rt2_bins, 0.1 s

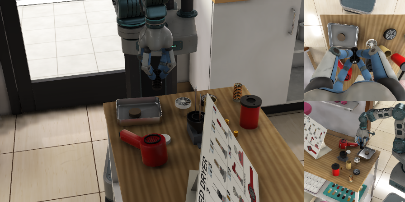R 526 36 176, 0 0 -100, 55 84 0, 23, tips 0 -20 157, 21 0 156, 0 22 157, -21 0 157. Base. Camera 1844 56 901, -84 -2 -53, -1 100 -3

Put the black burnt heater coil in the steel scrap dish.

0 123 122 114 128 128 128 242 128 128 128 128 128 128 128 128 128 128 128 128 128 128 128
